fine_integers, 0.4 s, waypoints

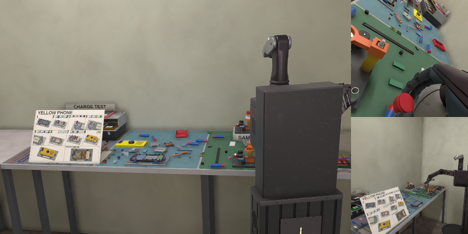R 517 -114 78, 1 1 -100, 59 80 1, 25, tips 12 19 104, 20 58 105, 6 57 105, -8 34 52, -18 33 47. Base. Camera -1116 434 669, 96 -6 -26, -8 -100 -5
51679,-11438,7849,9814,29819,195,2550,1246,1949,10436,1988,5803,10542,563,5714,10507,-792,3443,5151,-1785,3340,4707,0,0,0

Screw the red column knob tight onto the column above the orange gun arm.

51936,-11407,7698,9758,29835,200,1051,1335,2407,10368,2017,5547,10517,560,5601,10515,-792,3443,5252,-1766,3369,4720,-1208,-301,1
